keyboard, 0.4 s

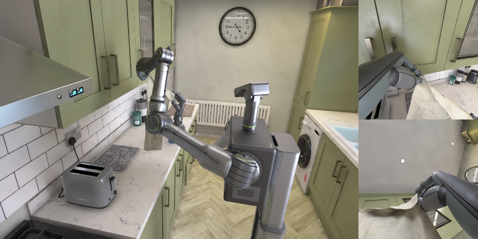R -42 384 1435, -63 -77 14, 75 -54 39, 0, tips 20 57 144, 26 68 149, 4 60 146, -15 60 145, -33 63 130. L -182 230 1288, -5 74 67, 94 26 -22, 0, tips 20 -57 147, 27 -66 151, 3 -57 148, -15 -57 145, -33 -60 130. Camera 1828, 1 37 93, 100 -2 0

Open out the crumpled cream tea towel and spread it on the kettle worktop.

R> index 0 -2 0 middle 0 -1 0
